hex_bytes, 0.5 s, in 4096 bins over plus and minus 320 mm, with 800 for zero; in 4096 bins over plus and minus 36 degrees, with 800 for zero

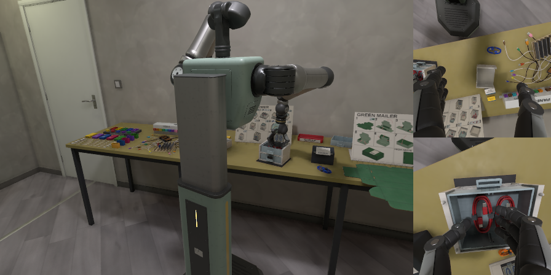R 412 561 1432, -5 100 4, -80 -6 60, 46, tips 0 -30 144, 23 32 147, 0 34 147, -23 31 147. L 11 323 1553, 0 100 1, -80 0 60, 126, tips 0 76 145, 23 -74 147, 0 -74 147, -23 -74 147. Base. Camera 659, -1 32 95, 100 4 0

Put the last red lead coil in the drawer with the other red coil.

80788A7D47BC8038359D08008008018007F87FD8007FA8008008008008007FE7FF800800800000800800800800800800800800800800800800800800800
